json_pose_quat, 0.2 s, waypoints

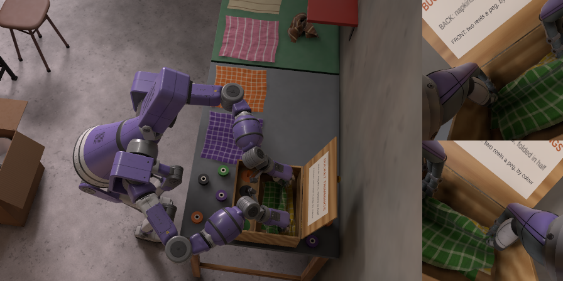R 660 -231 849, 20 0 -98, 98 0 20, 0, tips 15 32 124, 21 45 124, 4 45 124, -12 47 122. L 660 -56 848, 20 0 -98, -98 0 -20, 0, tips 15 -41 123, 20 -53 125, 4 -53 124, -12 -49 121. Base. Camera 481 -859 2583, -7 49 -87, 99 14 -1
{"right": {"position": [0.660, -0.231, 0.849], "rotation": [0.070, 0.702, 0.705, 0.070], "gripper": 0.000, "thumb": [0.015, 0.032, 0.124], "index": [0.021, 0.045, 0.124], "middle": [0.004, 0.045, 0.124], "ring": [-0.012, 0.047, 0.122]}, "left": {"position": [0.660, -0.056, 0.848], "rotation": [0.069, -0.704, 0.703, -0.071], "gripper": 0.000, "thumb": [0.015, -0.041, 0.123], "index": [0.020, -0.053, 0.125], "middle": [0.004, -0.053, 0.124], "ring": [-0.012, -0.049, 0.121]}, "base": [0.000, 0.000, 0.000]}

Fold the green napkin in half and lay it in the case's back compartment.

{"right": {"position": [0.667, -0.232, 0.834], "rotation": [0.081, 0.701, 0.705, 0.078], "thumb": [0.016, 0.039, 0.122], "index": [0.020, 0.042, 0.122], "middle": [0.004, 0.044, 0.124]}, "left": {"position": [0.667, -0.056, 0.833], "rotation": [0.080, -0.703, 0.702, -0.079], "thumb": [0.016, -0.050, 0.120], "index": [0.020, -0.046, 0.123], "middle": [0.004, -0.053, 0.123]}}
